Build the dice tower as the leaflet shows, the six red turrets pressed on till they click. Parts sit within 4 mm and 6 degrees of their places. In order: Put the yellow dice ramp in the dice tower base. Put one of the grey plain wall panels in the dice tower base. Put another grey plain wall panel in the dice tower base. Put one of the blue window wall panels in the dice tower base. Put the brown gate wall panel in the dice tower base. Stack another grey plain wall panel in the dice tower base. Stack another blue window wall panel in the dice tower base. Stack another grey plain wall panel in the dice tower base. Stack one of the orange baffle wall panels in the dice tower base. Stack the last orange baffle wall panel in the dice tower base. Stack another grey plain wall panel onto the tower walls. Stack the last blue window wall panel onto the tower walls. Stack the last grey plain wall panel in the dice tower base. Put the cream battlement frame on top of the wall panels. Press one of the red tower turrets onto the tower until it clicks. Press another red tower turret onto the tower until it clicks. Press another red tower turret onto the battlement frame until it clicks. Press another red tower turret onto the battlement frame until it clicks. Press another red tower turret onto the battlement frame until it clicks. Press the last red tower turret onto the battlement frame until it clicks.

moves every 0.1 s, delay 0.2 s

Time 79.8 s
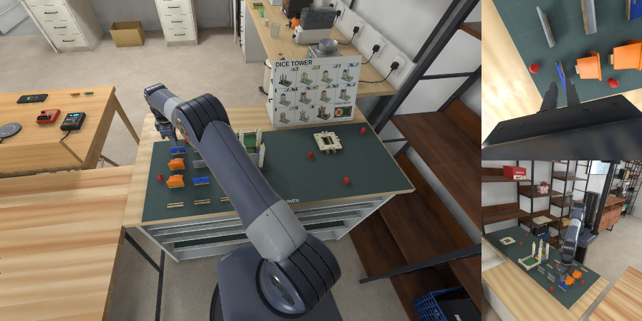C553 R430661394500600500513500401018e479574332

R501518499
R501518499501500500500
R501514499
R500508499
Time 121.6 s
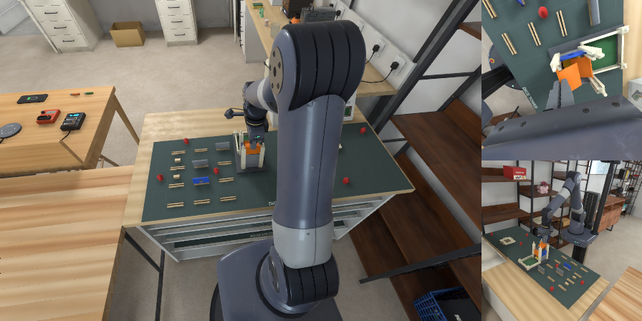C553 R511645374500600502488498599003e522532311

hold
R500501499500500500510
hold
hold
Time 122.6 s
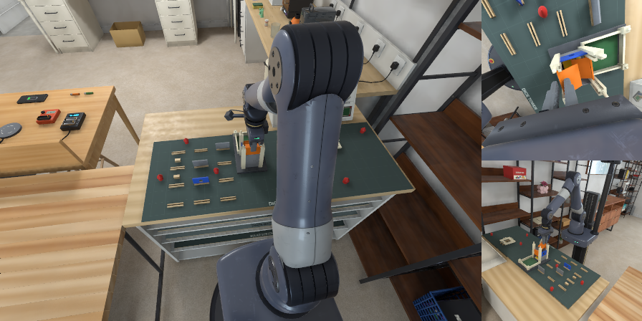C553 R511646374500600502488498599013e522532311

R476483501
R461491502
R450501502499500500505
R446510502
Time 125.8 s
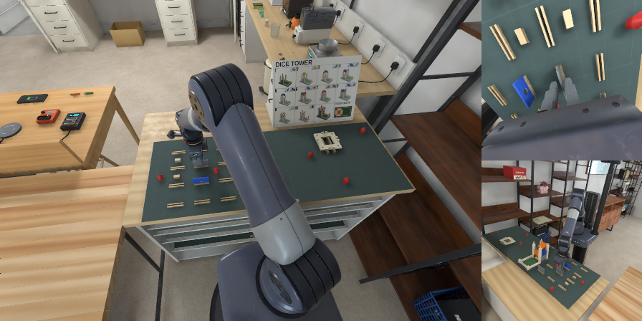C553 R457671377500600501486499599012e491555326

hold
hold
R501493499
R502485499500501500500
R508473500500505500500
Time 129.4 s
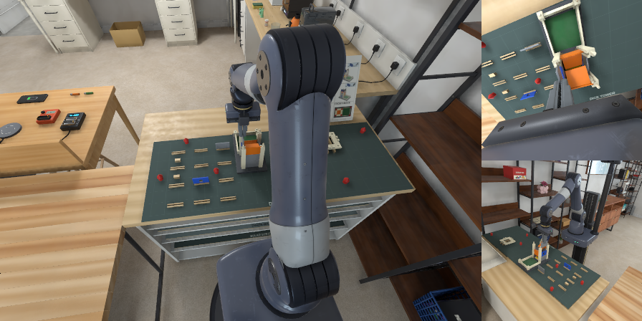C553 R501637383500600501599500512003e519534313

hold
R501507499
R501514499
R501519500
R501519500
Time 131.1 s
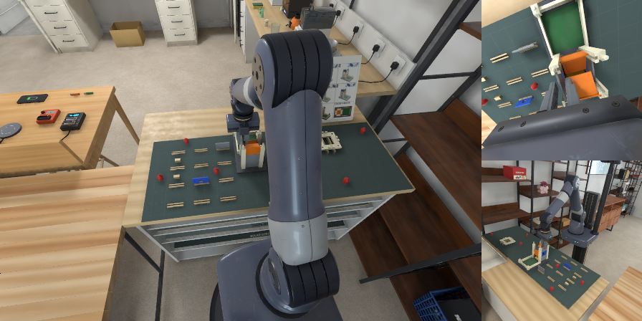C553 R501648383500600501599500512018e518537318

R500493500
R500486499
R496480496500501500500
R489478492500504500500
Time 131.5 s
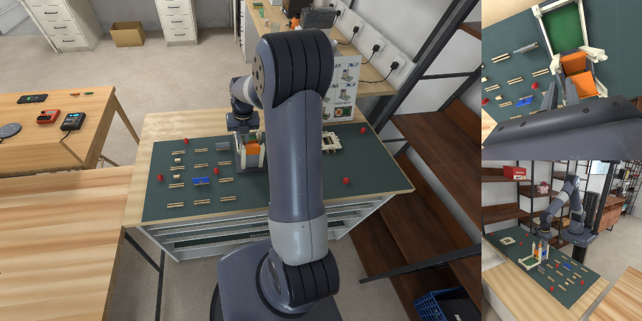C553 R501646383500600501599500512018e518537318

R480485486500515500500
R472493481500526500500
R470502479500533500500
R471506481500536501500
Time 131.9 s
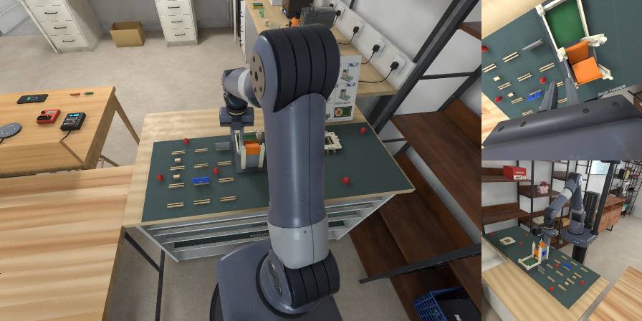C553 R495639378500600501600500496018e517534312

R473508482500537501500
R474510482500537500500
R474512482500537500500
R474514482499537500500
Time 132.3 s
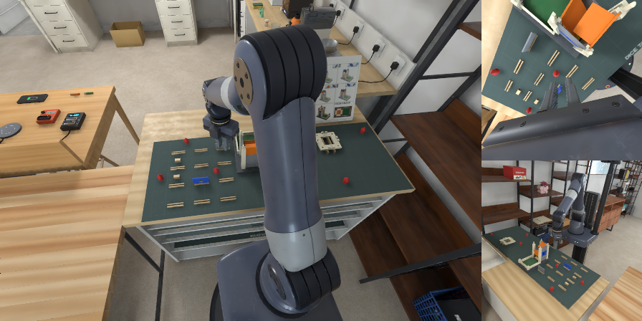C553 R482641370500600501584501446018e512533309

R476515483500537500500
R476517483500537500500
R475520483500532501500
R475524483500525501500
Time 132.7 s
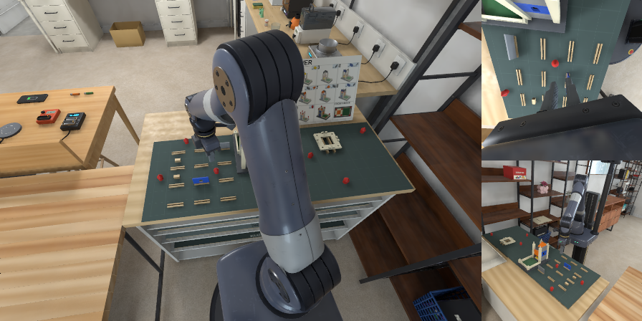C553 R471648363501600500543500410018e505535309

R481524486500515500500
R488520491
R494514496
R499508498
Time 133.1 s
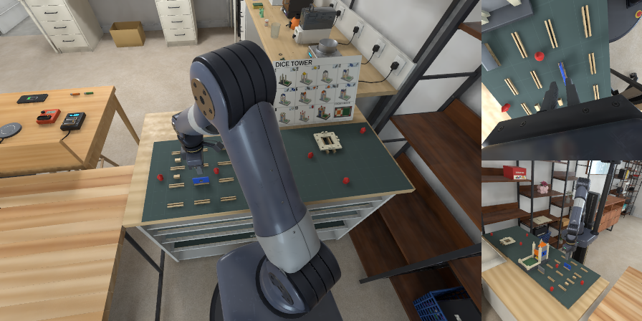C553 R461658356500600500513500401018e498539311

hold
R501500499
hold
hold
hold
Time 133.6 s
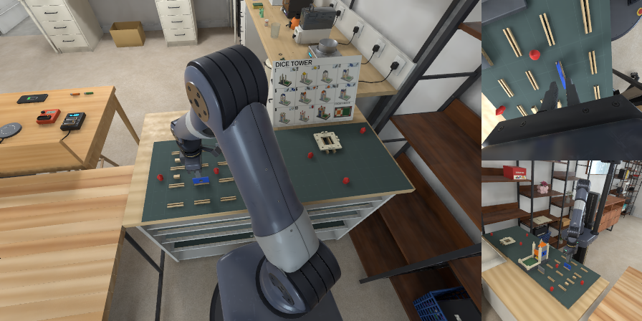C553 R460661356500600500513500401018e495541312

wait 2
R501505500
R501512500
R501518500
R501520500501500500500
R502515499
R501507499
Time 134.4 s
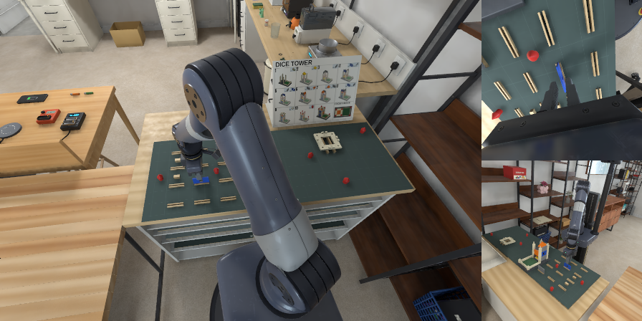C553 R460666356500600500513500401018e493543314

R501502500
hold
hold
R501499499500500500482
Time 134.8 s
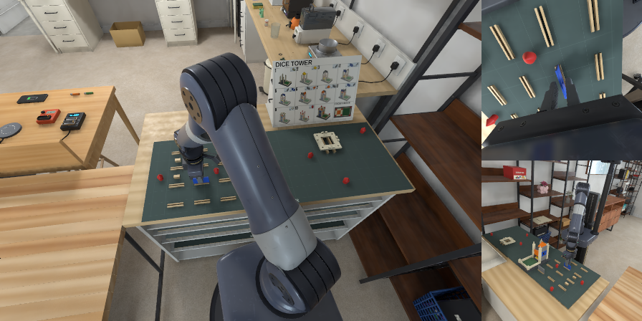C553 R460671356500600501513501401018e492545316

hold
hold
hold
hold
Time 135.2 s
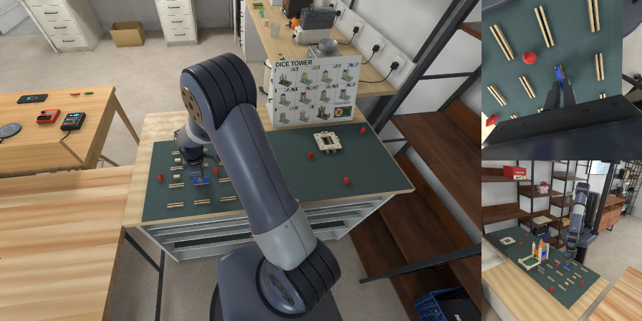C553 R460671356500600501513501401005e492545316

hold
R501492500
R501483500
R504469501500497500500
R509457504500492500500
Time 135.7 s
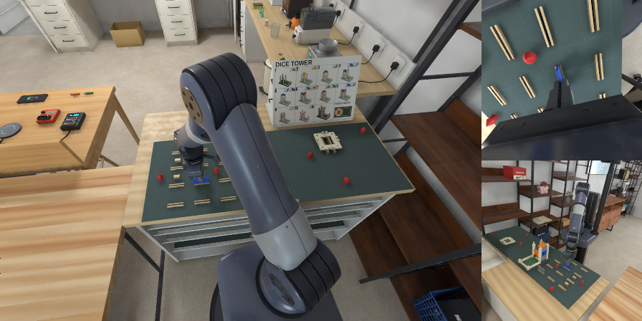C553 R460670356500600501513501401003e492545316

R516451507500482500500
R523452510500471500500
R529455513500464500500
R534459516499462500500
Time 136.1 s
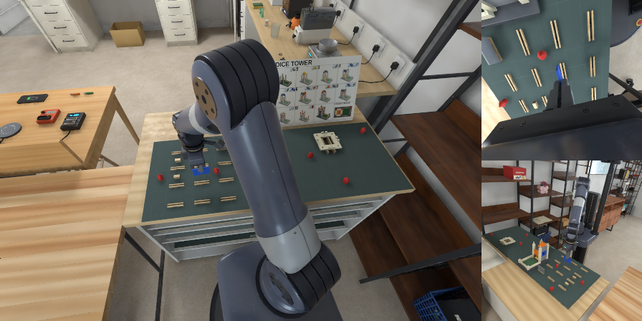C553 R464653358500600501527501404003e500536309

R538466518499462500500
R542469520500460500500
R544474520500461500500
R546478521500460499500
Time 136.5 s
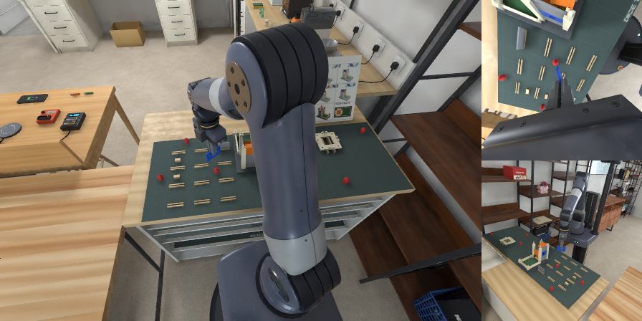C553 R478635365500600501574501433003e511530303

R548483522500461499500
R548487523501465500500
R549494523501474500500
R546501521500484500500
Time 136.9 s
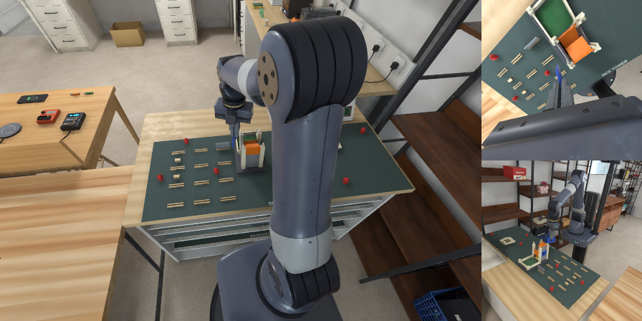C553 R497626374500600500599500484003e519528303

R537508516500492499500
R525513511
R512512505
R504508501
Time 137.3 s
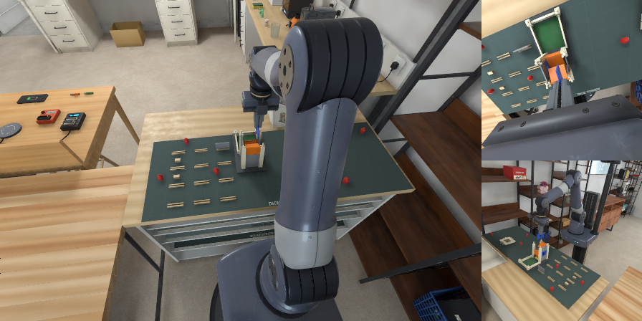C553 R516626383499600501599500511003e525530308

R501504499
hold
hold
hold
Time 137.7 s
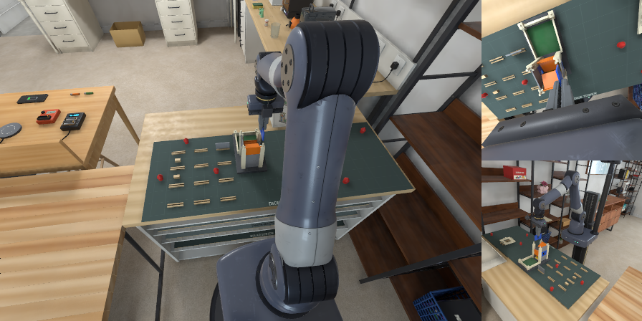C553 R519630384500600501599500512003e526531310

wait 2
R500505500
R500511500
R500514500
R501514499500500501500
R501511499
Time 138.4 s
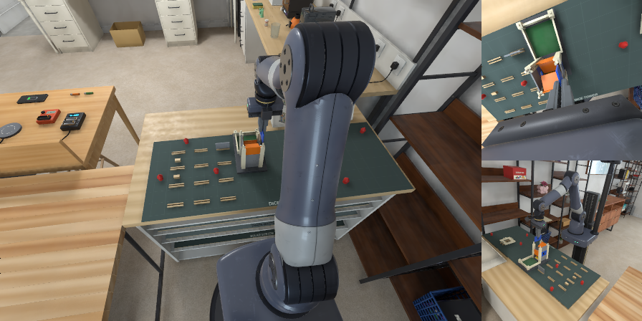C553 R519633384500600501599500512003e526532312

R501507499
hold
R500500499
hold
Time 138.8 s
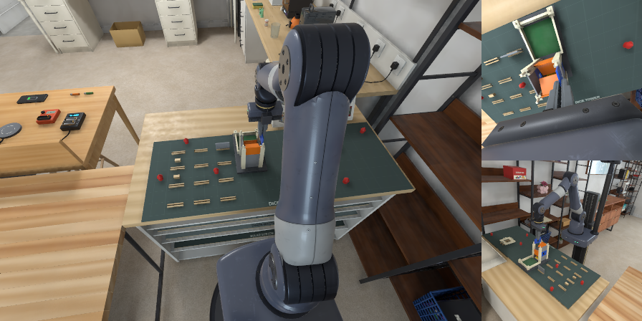C553 R519637384499600501599500512003e526533314

hold
R501507500
R501514500
R501519499
R500519499
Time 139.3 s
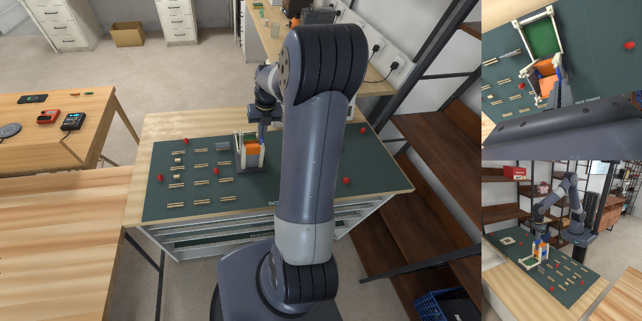C553 R519639385500600501599500512003e526534315

R500514499
R501509499
hold
hold
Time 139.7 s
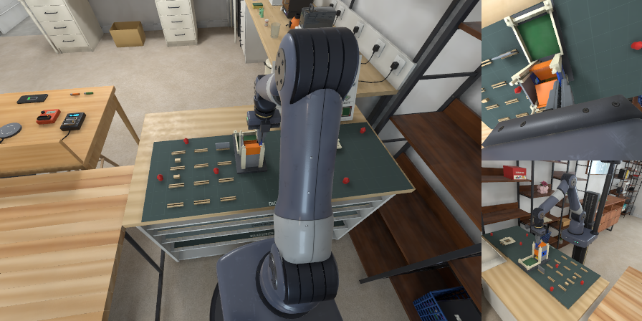C553 R519646384500600501599500512003e526536318

R501503499500500500515
hold
hold
hold
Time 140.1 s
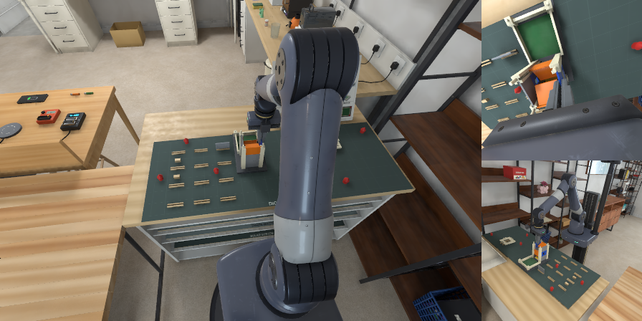C553 R519647384499600501599501512008e526536318

hold
hold
R500493500
R499485500
R493476502500502500500
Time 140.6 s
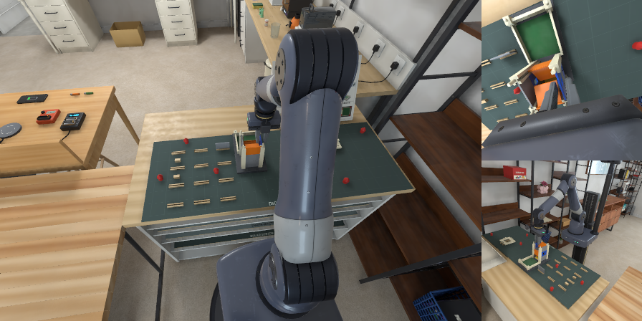C553 R519647384499600501599501512018e526537319

R486472505499506500500
R477475510499517500500
R469482514500529500500
R466491515500535499500
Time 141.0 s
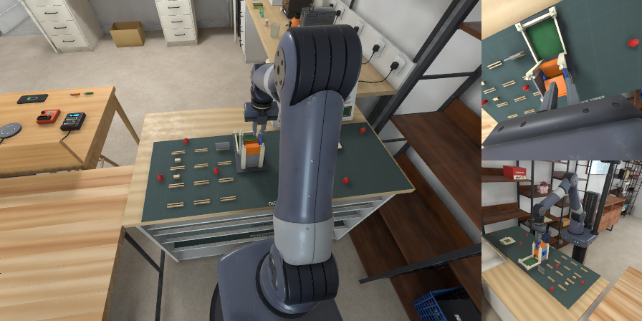C553 R515637386499600500600501505018e525535316

R466496514500536500500
R467502513500536500500
R468507513500536500500
R469513513500537500500
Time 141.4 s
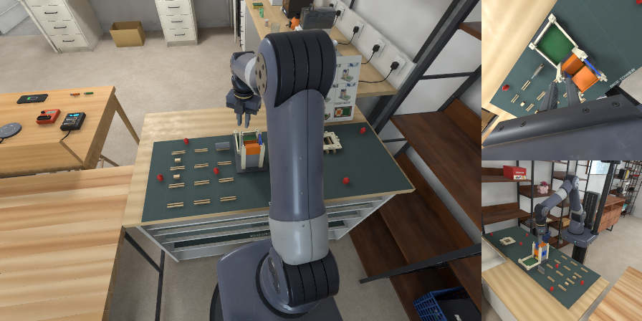C553 R500633393500600500589500455018e519537319

R472517512500537500500
R476522510500537500500
R479527508501536500500
R483534507501531500500
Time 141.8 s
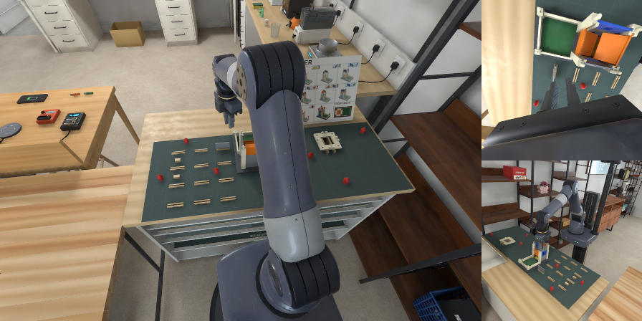C553 R487640398501600500553499415018e512544326

R487537505501522501500
R492534503500512501500
R497526500
R500516499
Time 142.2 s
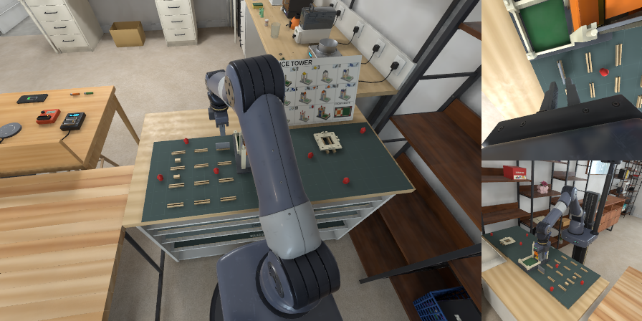C553 R480655401500600500515500401018e506553333

R500509499501500500500
hold
R501501499
hold
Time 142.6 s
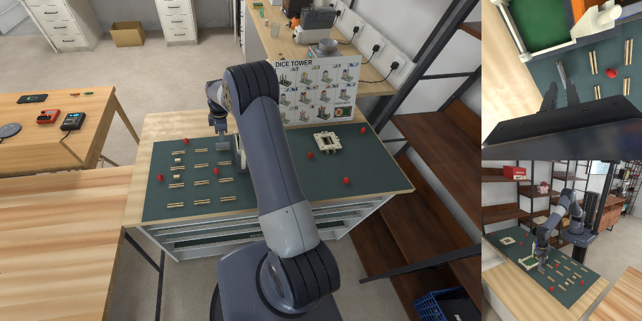C553 R479661401500600500513500401018e505557335

hold
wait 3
R501505499
R501511499
R501517499
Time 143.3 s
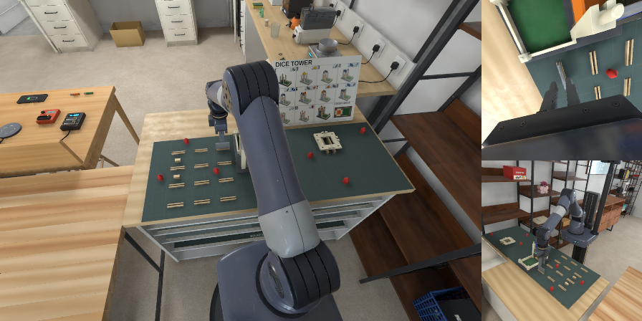C553 R479662402500600500513500401018e505558336

R500519499
R500515499501500500500
R501507499
R501502499
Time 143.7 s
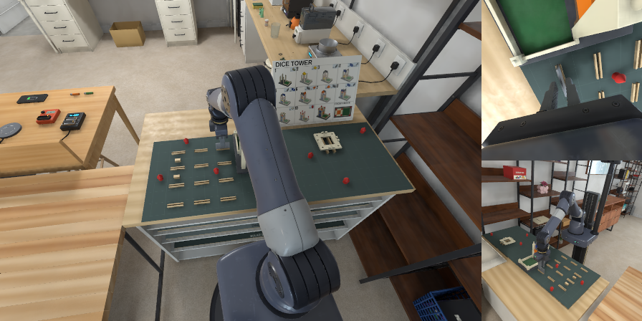C553 R479670401500600500513500401018e504561338

hold
R501499499500500500482
R501499499
hold
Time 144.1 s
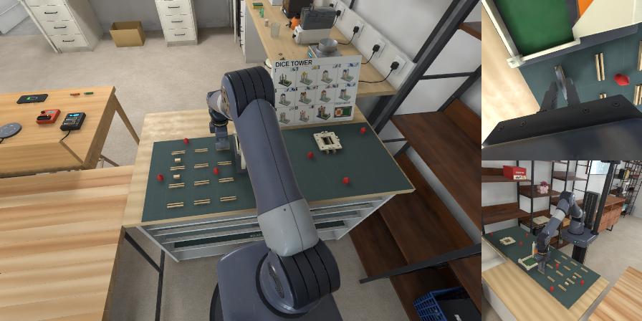C553 R479671401500600501513501401018e503562338

hold
hold
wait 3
R500493500
R501485500
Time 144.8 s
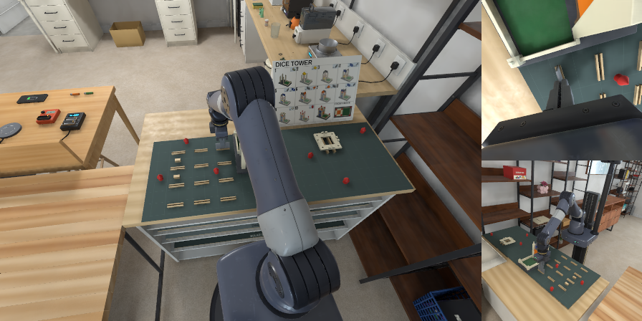C553 R479671401500600501513501401003e503562338

R502472499
R504461498
R508454497
R513450496
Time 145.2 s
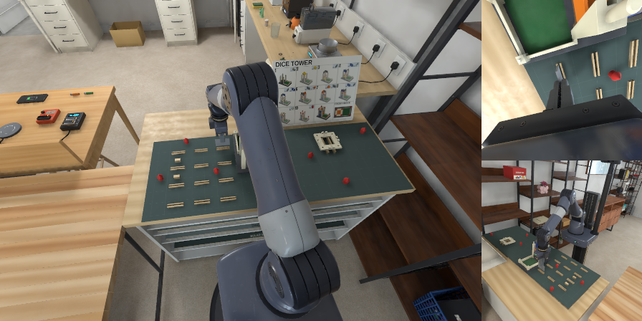C553 R480662401500600501513501401003e504559336

R519451494499501500500
R524454493
R529458491500501500500
R534463489
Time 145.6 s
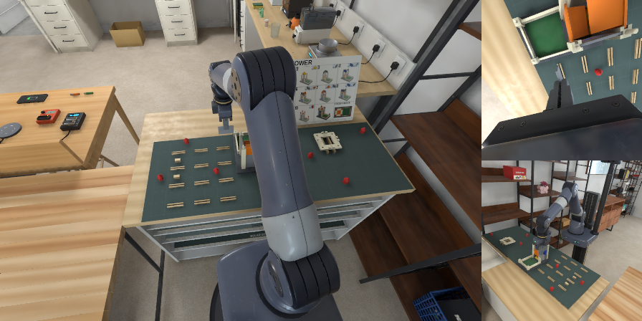C553 R486642399500600501512501401003e509548329

R538472487
R539482487
R532494489
R522504492
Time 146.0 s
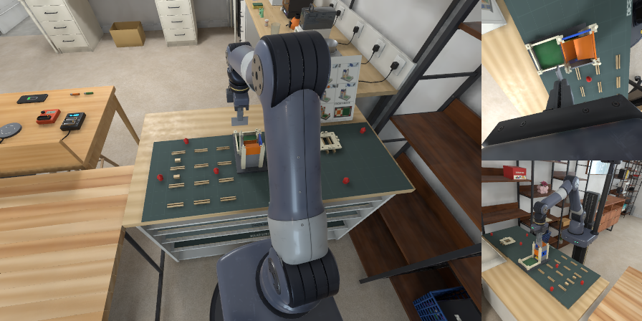C553 R501628395500600501512501401003e518538320

R512508496
R505507498
hold
hold
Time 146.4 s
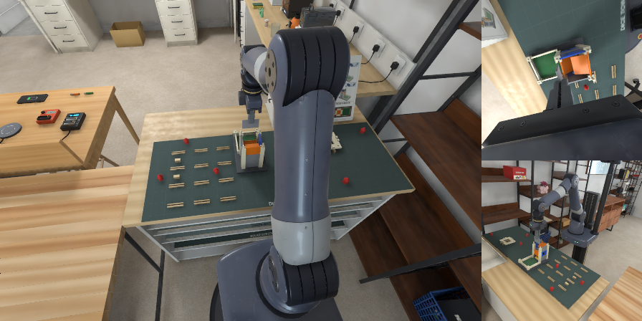C553 R509629392500600501512501401003e522536317

hold
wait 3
R501505499
R501511499
R501514499
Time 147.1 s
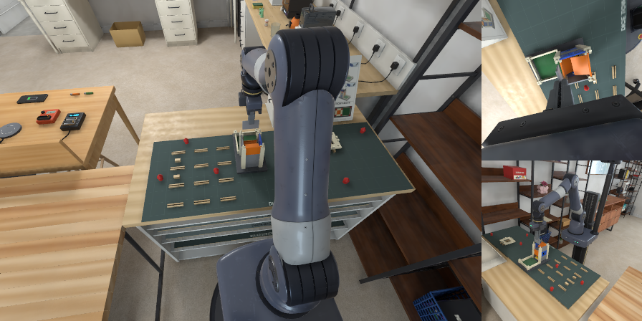C553 R509630392500600501512501401003e522536317

R501514499
R501511499
R501507499
hold
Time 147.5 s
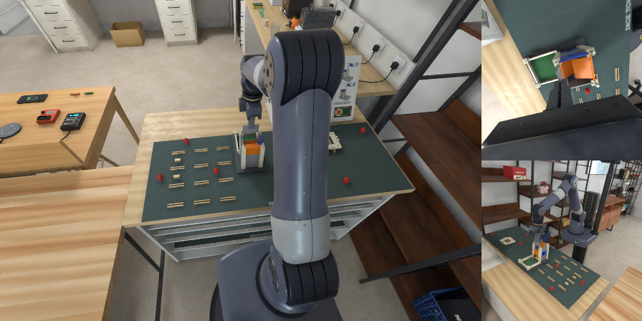C553 R509636392500600501512501401003e522537319

hold
hold
R500507499
R500515499
R501519499
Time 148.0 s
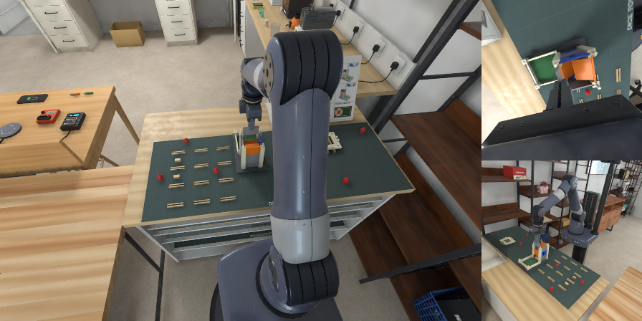C553 R509637392500600501512501401003e522538320

R501518499
R501514499
R500508499
R500504499
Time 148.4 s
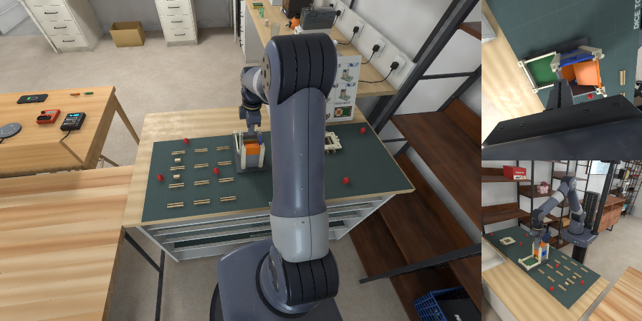C553 R509645392500600501512501401003e521540323

R501502499500500501500
hold
hold
R500502499500500500515
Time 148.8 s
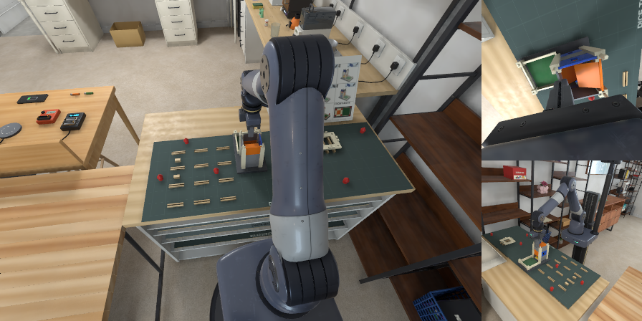C553 R509647392500600501512501401003e521541324

hold
hold
hold
R501499499
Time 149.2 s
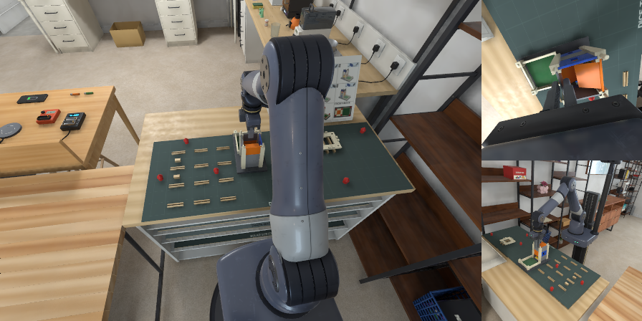C553 R509647392500600501512501401015e521541324

hold
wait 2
R500493499
R502486499
R507480501
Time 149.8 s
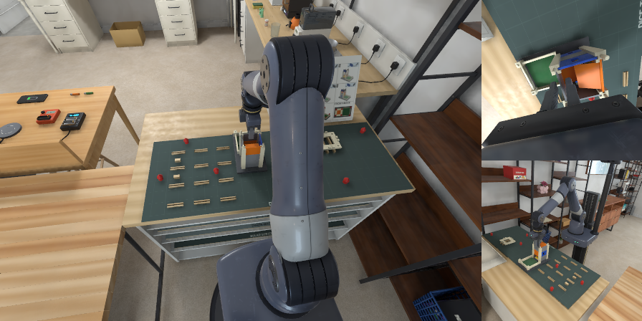C553 R509647392500600501512501401018e521541324

R515479503
R530484505
R543491508
R550498509
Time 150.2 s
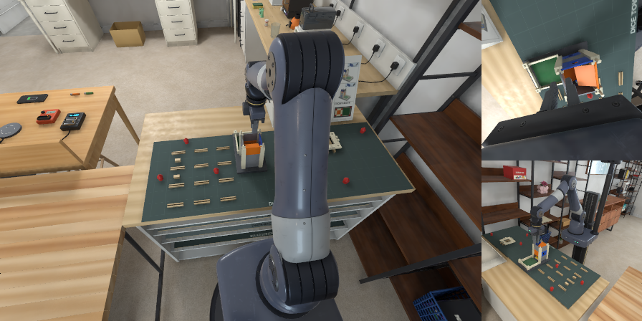C553 R514639393500600501512501401018e523539321

R552504509500500500540
R552508509500500500540
R551510510500500500540
R551511510500499500540
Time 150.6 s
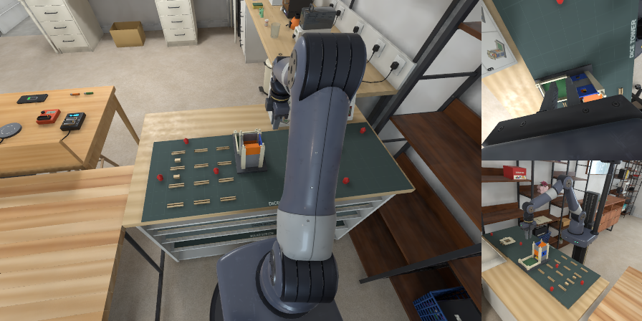C553 R535639397500600501512501401023e532540323

R550513509500499500540
R550514508500500499540
R549516509500500499540
R549517509500500500540
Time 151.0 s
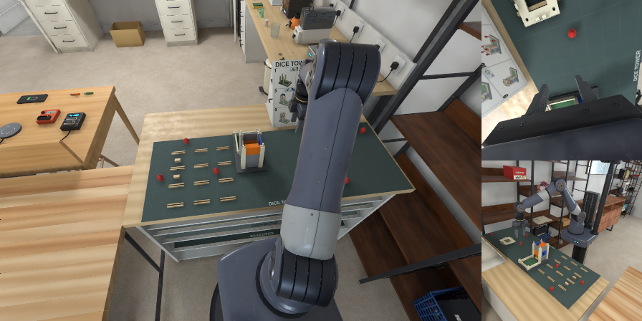C553 R557645402499600500513500401059e542546329

R548518508500500500538
R548520508
R546522508
R543525508
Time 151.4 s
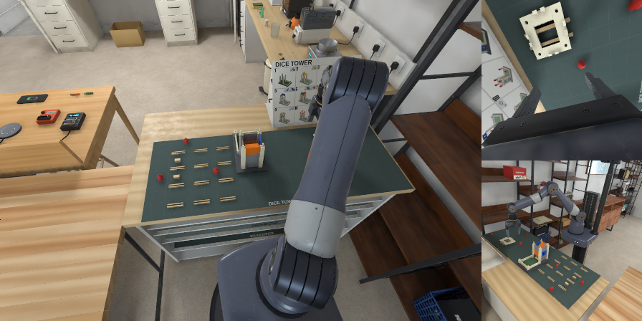C553 R578652406499600500513500401095e553555334

R539526507
R527523505
R518519502
R509513501
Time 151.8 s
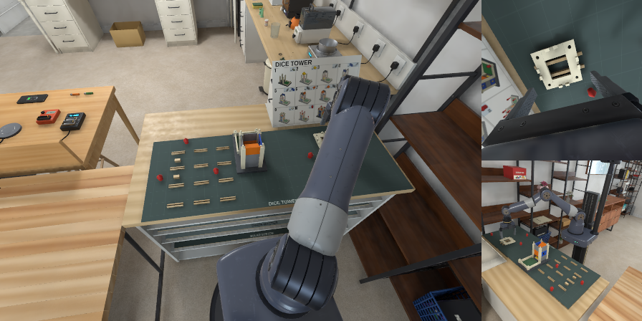C553 R596663410499600500513500401110e564569340

R503507500
R500502500
R499500499
hold
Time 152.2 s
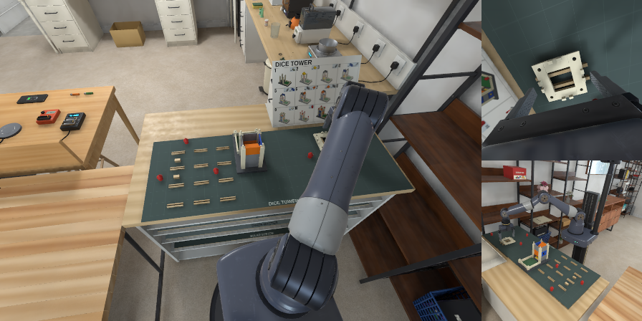C553 R600669410500600500513500401110e567575342

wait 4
R499499499
hold
R499499499
hold
hold
hold
